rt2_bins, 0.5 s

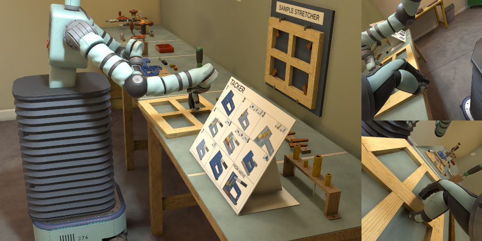R 513 -328 29, 0 0 -100, -7 100 0, 45, tips 13 10 104, 17 68 106, 4 68 105. L 281 -131 70, -26 -4 -97, -18 98 0, 0, tips 11 -34 103, 19 -40 105, 3 -42 105. Base. Camera -55 -2019 693, 27 89 -37, 96 -29 0

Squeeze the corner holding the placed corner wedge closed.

0 128 128 157 128 128 128 113 128 128 128 128 128 128 128 128 128 128 128 128 128 128 128 255 128 128 128 128 128 128 128 128 128 128 128 128
